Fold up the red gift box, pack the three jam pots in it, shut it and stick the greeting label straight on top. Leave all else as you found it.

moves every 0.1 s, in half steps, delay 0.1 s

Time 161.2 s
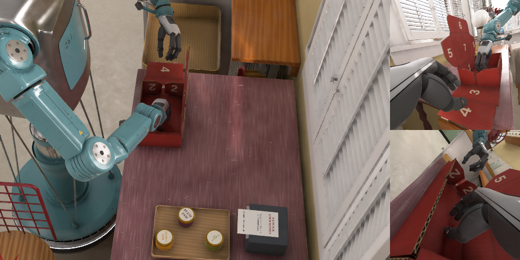C554 R496857518519598506522489597027t515526624i521569625m504568625e453782433 L496846585489579440445546570024t516473624i521435625m504434625e425797630

Rt511485502 L498530534507532433500t500491498i500504499m500503499
L497536526503526447500t499508502i500492502m500496501
L499544517498516465500i500495501
Rt511484502 L500554508493508483500
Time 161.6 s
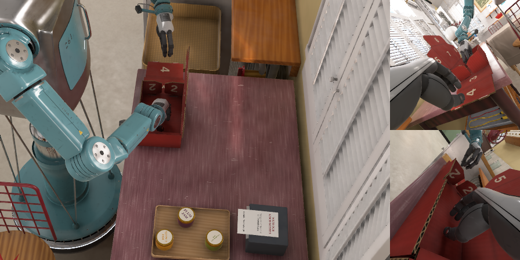C554 R496857518519598506522489597027t515526624i521569625m504568625e453782433 L497852592512581443484559579016t516468623i521437625m504435625e430798627

L501544502494502493500t500503501
hold
L500504500500500500500
hold
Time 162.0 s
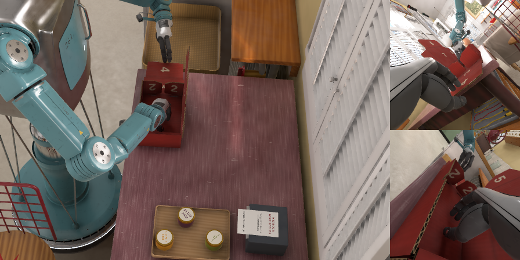C554 R496856518519598506522489597028t515526624i521569625m504568625e453782433 L497859592515578439489563577024t515473624i521434625m504434625e435799624

hold
R489524491 L499502484
R491522492 L498502467502500501500
R492522494 L500502458
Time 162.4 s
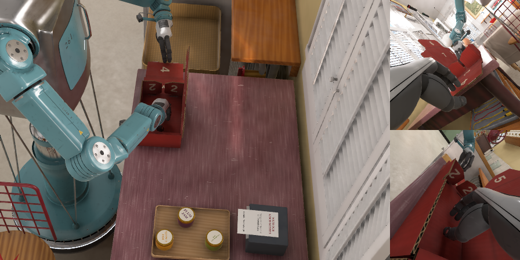C554 R496856518519598506522489597028t515525624i521569625m504568625e453782434 L496859590515578439489562577024t515473624i521434625m504434625e433800623

R492520494 L501500462t500497500i500503500m500502500
L501494477500502500500t500494500i500505500m500504500
Rt510487501 L502486491i500505500m500504500
L501482496t500495500i500505500m500504500
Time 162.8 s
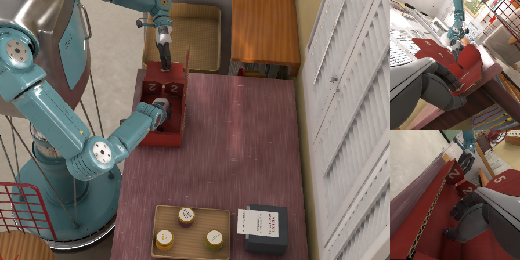C554 R496856519519598506522490597030t516524625i521569625m504568625e453782434 L496859584514579440489562578020t515471624i521436625m504435625e432801621

Rt510488501 L499484496t500501500i500505500m500504500
L499490496i500506500m500504500
Rt510489501 L501494498502500499500i500500499m500505500
L503488495515502502500m500505500
